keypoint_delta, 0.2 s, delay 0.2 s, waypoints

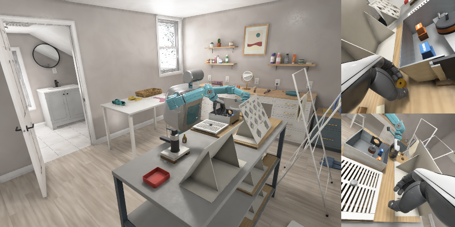R 352 472 1390, 0 100 0, 92 0 39, 27, tips 15 26 125, 21 68 126, 5 68 126. L 662 628 1669, 0 100 0, 21 0 98, 31, tips 15 -24 124, 21 -69 125, 4 -70 125. Base. Camera 665, -1 32 95, 100 4 0

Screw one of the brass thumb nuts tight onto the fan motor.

R499500500501500501502500500t500500500i500499500m500500500 L500502500497500490503500510t500495501i500505500m500508500 B500500500
